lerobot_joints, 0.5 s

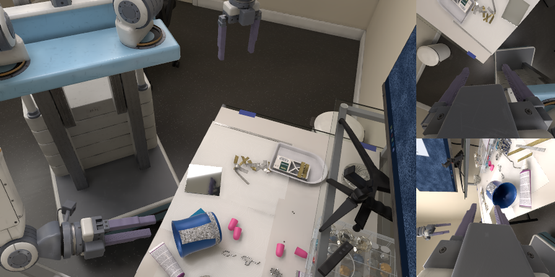R joints 3 72 82 83 74 -63, 778 25 131, 6 95 -30, -2 -30 -95, 42. L joints 48 1 132 0 48 -48, 467 391 296, 0 0 -100, 0 -100 0, 80. Torso joints 732. Camera 1134 -16 808, -60 30 -75, 41 91 3
{"right_j1.pos": 2.6, "right_j2.pos": 71.9, "right_j3.pos": 82.0, "right_j4.pos": 83.2, "right_j5.pos": 73.9, "right_j6.pos": -62.9, "right_grip.pos": 53, "left_j1.pos": 47.7, "left_j2.pos": 0.6, "left_j3.pos": 131.8, "left_j4.pos": 0.0, "left_j5.pos": 47.6, "left_j6.pos": -47.7, "left_grip.pos": 100, "t1.pos": 732.4}

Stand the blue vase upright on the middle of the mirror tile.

{"right_j1.pos": 1.8, "right_j2.pos": 84.5, "right_j3.pos": 69.6, "right_j4.pos": 88.9, "right_j5.pos": 81.8, "right_j6.pos": -63.9, "right_grip.pos": 49, "left_j1.pos": 47.7, "left_j2.pos": 0.7, "left_j3.pos": 131.7, "left_j4.pos": 0.0, "left_j5.pos": 47.6, "left_j6.pos": -47.6, "left_grip.pos": 100, "t1.pos": 732.4}
